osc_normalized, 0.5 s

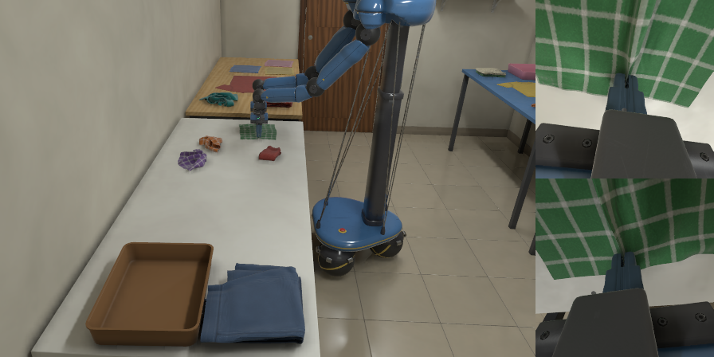R 597 -178 21, 0 0 -100, 100 7 0, 2. L 587 26 21, 0 0 -100, -100 -3 0, 2. Base. Camera 515 2390 950, 1 -89 -45, -100 -2 2

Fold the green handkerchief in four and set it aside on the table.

[-0.006, 0.000, 0.274, -0.005, -0.035, -0.031, 0.97, 0.005, 0.004, 0.272, 0.002, -0.030, 0.000, 0.91, 0.000, 0.000, 0.000]
